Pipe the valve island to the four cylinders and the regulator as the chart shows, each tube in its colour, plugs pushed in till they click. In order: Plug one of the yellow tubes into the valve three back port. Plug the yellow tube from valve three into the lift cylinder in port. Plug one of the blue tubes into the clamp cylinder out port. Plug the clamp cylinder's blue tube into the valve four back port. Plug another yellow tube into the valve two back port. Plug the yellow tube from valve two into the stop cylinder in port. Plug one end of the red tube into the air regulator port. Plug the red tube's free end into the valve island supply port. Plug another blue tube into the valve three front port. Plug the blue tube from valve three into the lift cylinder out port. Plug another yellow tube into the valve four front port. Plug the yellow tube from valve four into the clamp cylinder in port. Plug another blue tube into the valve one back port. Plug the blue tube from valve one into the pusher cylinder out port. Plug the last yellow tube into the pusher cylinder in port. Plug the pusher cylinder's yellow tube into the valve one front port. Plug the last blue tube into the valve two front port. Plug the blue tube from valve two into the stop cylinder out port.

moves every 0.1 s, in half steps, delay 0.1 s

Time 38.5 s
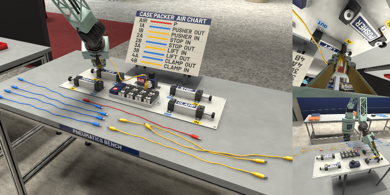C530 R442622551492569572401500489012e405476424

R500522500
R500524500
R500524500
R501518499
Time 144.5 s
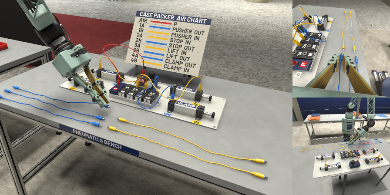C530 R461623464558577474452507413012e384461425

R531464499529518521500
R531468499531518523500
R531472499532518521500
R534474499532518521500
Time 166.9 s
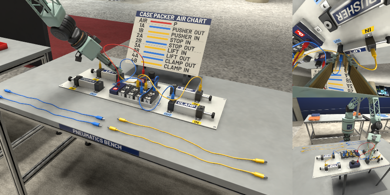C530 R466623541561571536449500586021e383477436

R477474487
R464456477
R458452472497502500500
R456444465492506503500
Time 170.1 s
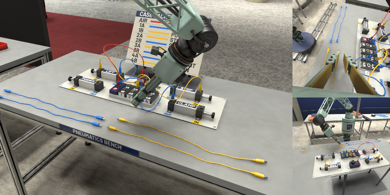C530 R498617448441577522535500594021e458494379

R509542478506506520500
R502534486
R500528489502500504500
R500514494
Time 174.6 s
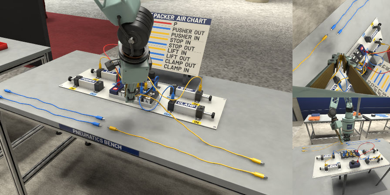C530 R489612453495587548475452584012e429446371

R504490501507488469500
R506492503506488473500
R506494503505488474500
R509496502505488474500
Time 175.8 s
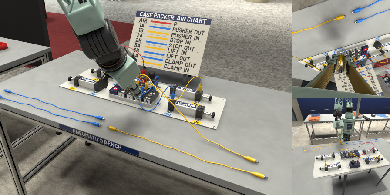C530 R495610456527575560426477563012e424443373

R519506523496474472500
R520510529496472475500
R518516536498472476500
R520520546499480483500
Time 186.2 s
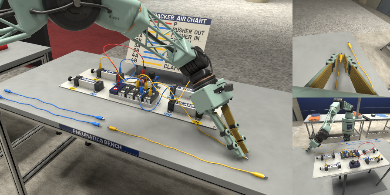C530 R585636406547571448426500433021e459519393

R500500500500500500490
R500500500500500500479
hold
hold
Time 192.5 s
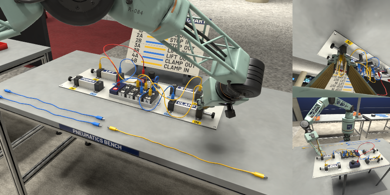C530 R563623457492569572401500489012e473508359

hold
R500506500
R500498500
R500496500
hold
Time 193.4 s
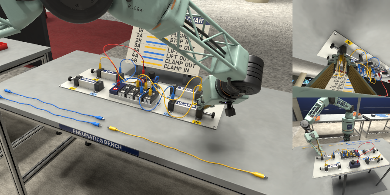C530 R563623457492570571401500489015e472508360

hold
hold
hold
hold
R501486487
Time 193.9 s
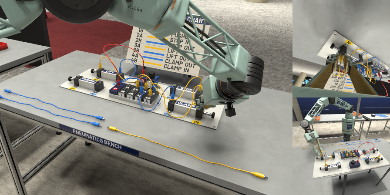C530 R563623457493570571401500489021e472508360

R503472473
R504456457
R504450449497498500500
R496438439491494495500
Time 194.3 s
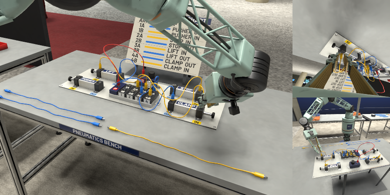C530 R564615449493570571401501490021e471499355

R482432437483490489500
R449444455475486485500
R418464477471482484500
R402484500468482482500
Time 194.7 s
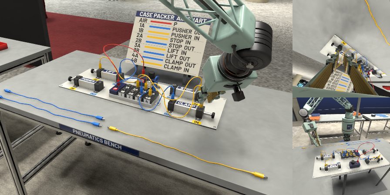C530 R554604439496579561402510481021e462477353

R403496511468482482500
R403504520465480482500
R407506521465480482500
R410504524465482482500
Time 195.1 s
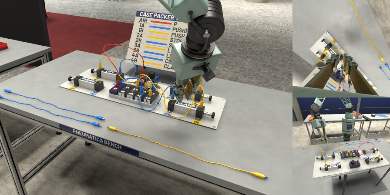C530 R534604442503590544408519466021e445459363

R413504521467482483500
R416506520467482483500
R416504521467482480500
R416504523467484480500
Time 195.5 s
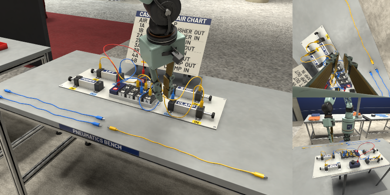C530 R516605446512596525416523450021e430449374

R416504523467484480500
R417506522468482482500
R416506520468482482500
R415508522468484479500
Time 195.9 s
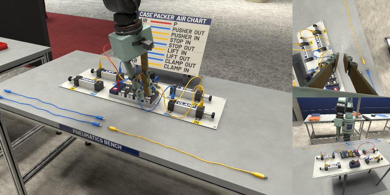C530 R497606450524597507427523435021e414443386

R415508525468484479500
R412506525469484480500
R410508524469484480500
R406510525468484479500
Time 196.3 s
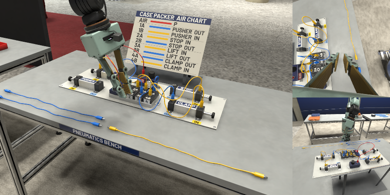C530 R479608454539592491439518423021e398442399

R403512525469484477500
R402514524471484479500
R400516523472484480500
R406524522474488484500
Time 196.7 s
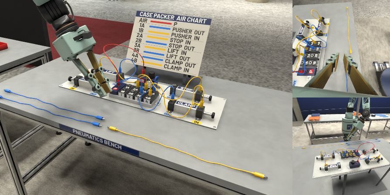C530 R458610459554582480452510413021e381446414

R419532518478490485500
R437540513481492488500
R451544509484492491500
R468542506490494493500
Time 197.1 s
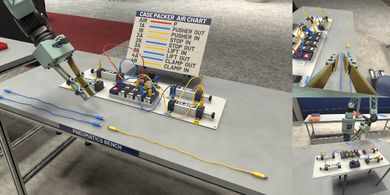C530 R443618462563573473459502409021e369455427

R480536501494498495500
R489532500
R494526500499500501500
hold
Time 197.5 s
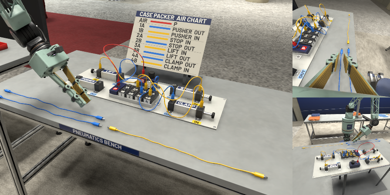C530 R440625462565570472460500408021e368462432

R499504499
hold
hold
hold
R515506495
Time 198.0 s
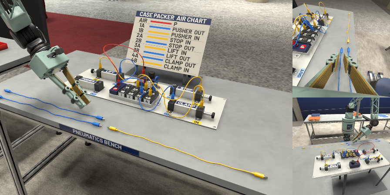C530 R440626462565571472460500408021e368462432

R532516486
R547524478
R550524478
R546526480
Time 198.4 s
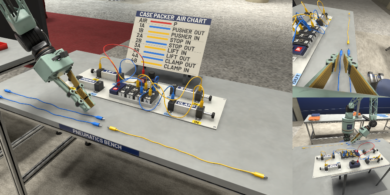C530 R447629459565571471460499408021e375465432

R538528483
R524524489
R513518495
R504510498
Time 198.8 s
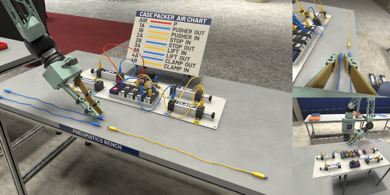C530 R454635455565571471460499408021e380469432

hold
hold
hold
R500500500500500500479
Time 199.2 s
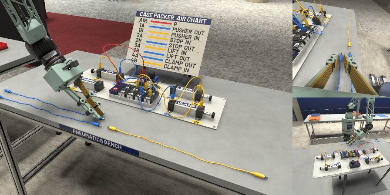C530 R455635455565571472460500408021e380469432

hold
hold
hold
hold
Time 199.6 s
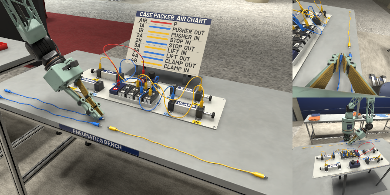C530 R455635455565571472460500408012e380469432

hold
R502484504
R505464510501500501500
R509446514507504504500
R515440519516510509500
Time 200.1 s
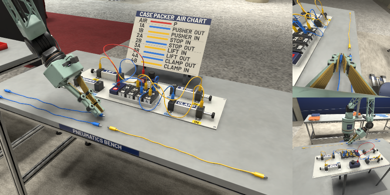C530 R456629457564572473460502409012e380464429

R518444522522516515500
R521450522525518517500
R522458526529518519500
R524464524529518519500
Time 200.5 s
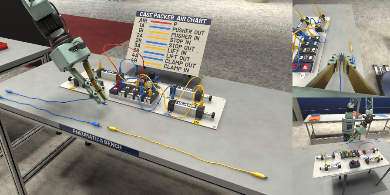C530 R460618462553582479447512416012e384452418

R524468524529518519500
R524472524531518520500
R524474524532518518500
R525478526532518518500
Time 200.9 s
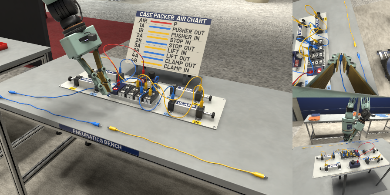C530 R465611467539591490434521428012e390446408

R524482524529518519500
R525484523531518520500
R524486522532518518500
R524486522532518518500
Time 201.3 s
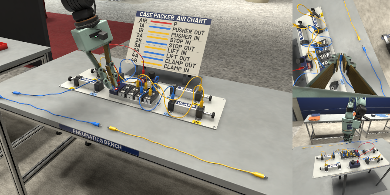C530 R470608472527596505422525443012e397443401

R524486522532518518500
R524488522532518518500
R522488520532518518500
R521488522530516517500
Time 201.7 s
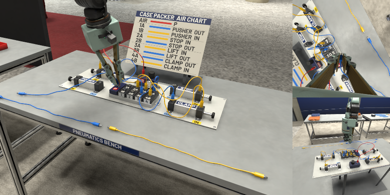C530 R474605477517596523411525461012e404442394

R521490522530516517500
R519492520529516516500
R519494520529516516500
R518494522528516517500
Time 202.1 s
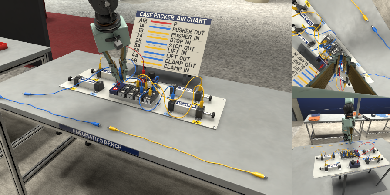C530 R478603482510591539405521477012e410443389

R518496525528516517500
R517498526529516516500
R515498528529516516500
R517500532529518516500
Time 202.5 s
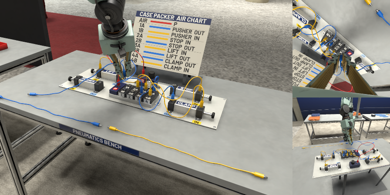C530 R481602487506584554401512492012e417446386

R516502539530518517500
R510508548532518516500
R509516552527514512500
R509530555516508506500
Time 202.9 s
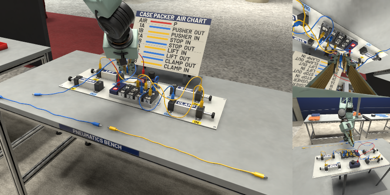C530 R484604497505573569400501506012e422452388

R505540548
R503546532
R502544515
R500540506
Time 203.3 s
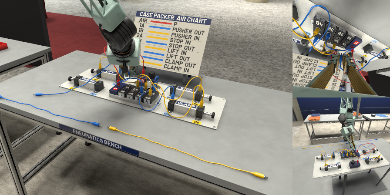C530 R485612504504571570400499507012e426461394

R499536501
R499528501
R500518500
hold
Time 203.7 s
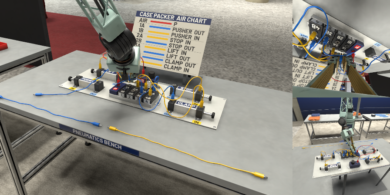C530 R485618505505571571400499507012e428465396

R499502499
hold
R500502500
hold
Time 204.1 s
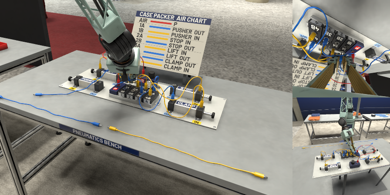C530 R485619504505571571400500507012e428465396

hold
hold
hold
R500504500
R500508500
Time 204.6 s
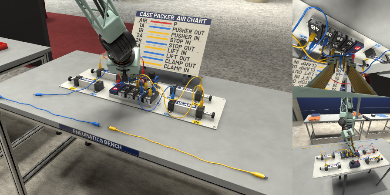C530 R485619504505571571400500507012e428466396

R500510500
R500510500
R500512500
R500512500
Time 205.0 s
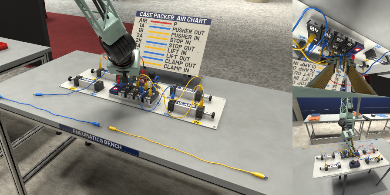C530 R485621504504571571400499507012e429467397

R500514500
R500516500499500499500
R500518500
R500522500
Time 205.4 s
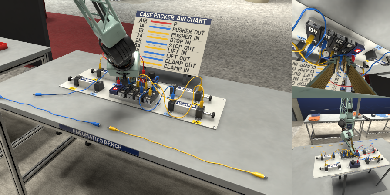C530 R485622504505570571400500507012e429468397

R500524500
R500522500
hold
hold
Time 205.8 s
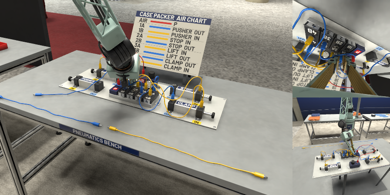C530 R485624504505569572400500507012e430469398

hold
R500508500
R501498501
R501496501
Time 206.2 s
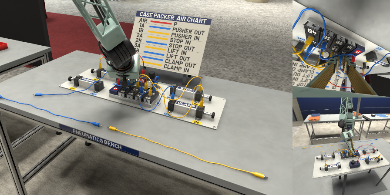C530 R485624504505570571400500507012e429469398

hold
hold
R501498499500500500510
R501500499499500501509
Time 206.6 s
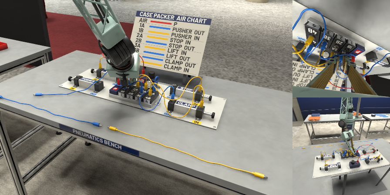C530 R485624504505571571400500507012e429468398

hold
hold
hold
hold
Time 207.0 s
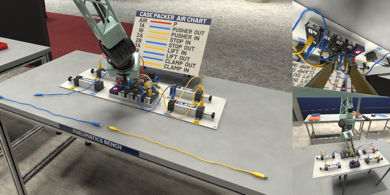C530 R485624504505571570400500507021e429468398

hold
R500494494
R500488489
R499480480
R498476476
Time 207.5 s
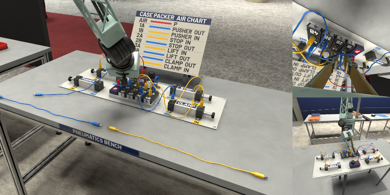C530 R485621502505571571400500507021e428466396

R497470470
R497470470
R499476475
R498482482
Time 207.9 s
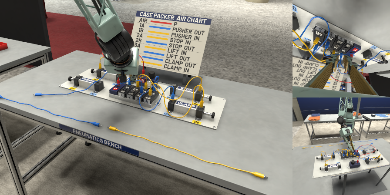C530 R484615496506571571400500508021e427460391

R498492490
hold
R500500500
hold
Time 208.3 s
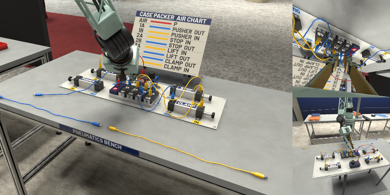C530 R484614495505571571400500507021e427458390

hold
R498486487
R495472473497502503500
R484458461492508509500
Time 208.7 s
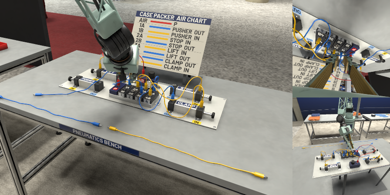C530 R484611492505571570400499508022e426455388

R473458462484514515500
R455464469481516518500
R443480483480516519500
R440496497477516519500
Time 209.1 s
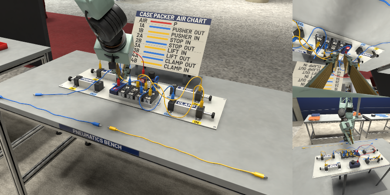C530 R475604486504579562403489520021e417445385

R443500502478516518500
R449504508480514519500
R452506508481514518500
R454504509481516518500
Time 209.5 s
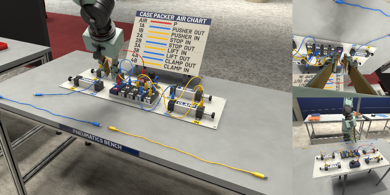C530 R464604486499587550408480533021e410442389

R451504509480516519500
R449506511478516521500
R448508512477518522500
R447506514477520522500
